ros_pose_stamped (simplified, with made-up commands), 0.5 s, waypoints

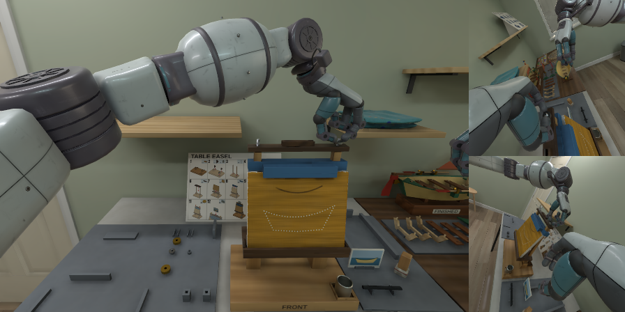R 645 -511 1206, 11 17 -98, 55 81 21, 34, tips 21 31 153, 33 85 154, 9 86 154. L 763 -256 1236, -3 -4 -100, -27 96 -3, 4, tips 23 -42 133, 26 -77 135, 9 -55 81. Base. Head 0 20. Camera 242 0 1388, 94 0 -34, 0 -100 0
right_pose: {position: {x: 0.6455, y: -0.5111, z: 1.2064}, orientation: {x: 0.293, y: 0.950, z: 0.101, w: 0.030}}
right_gripper: {position: 0.0341}
right_thumb: {thumb_x: 0.0215, thumb_y: 0.0307, thumb_z: 0.1530}
right_index: {index_x: 0.0333, index_y: 0.0847, index_z: 0.1543}
right_middle: {middle_x: 0.0094, middle_y: 0.0855, middle_z: 0.1541}
left_pose: {position: {x: 0.7633, y: -0.2564, z: 1.2358}, orientation: {x: 0.134, y: -0.991, z: 0.016, w: 0.019}}
left_gripper: {position: 0.0035}
left_thumb: {thumb_x: 0.0234, thumb_y: -0.0421, thumb_z: 0.1329}
left_index: {index_x: 0.0263, index_y: -0.0770, index_z: 0.1353}
left_middle: {middle_x: 0.0088, middle_y: -0.0550, middle_z: 0.0811}
base: {forward: 0.0000, left: 0.0000, turn_left: 0.000}
head: {pan: 0.001, tilt: 0.350}

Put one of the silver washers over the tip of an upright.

right_pose: {position: {x: 0.6456, y: -0.5113, z: 1.2065}, orientation: {x: 0.293, y: 0.950, z: 0.100, w: 0.030}}
right_gripper: {position: 0.0340}
right_thumb: {thumb_x: 0.0214, thumb_y: 0.0308, thumb_z: 0.1530}
right_index: {index_x: 0.0333, index_y: 0.0841, index_z: 0.1542}
left_pose: {position: {x: 0.7633, y: -0.2564, z: 1.2301}, orientation: {x: 0.135, y: -0.991, z: 0.015, w: 0.018}}
left_gripper: {position: 0.0000}
left_thumb: {thumb_x: 0.0235, thumb_y: -0.0450, thumb_z: 0.1317}
left_index: {index_x: 0.0273, index_y: -0.0742, index_z: 0.1340}
left_middle: {middle_x: 0.0088, middle_y: -0.0550, middle_z: 0.0810}
head: {pan: -0.002, tilt: 0.351}
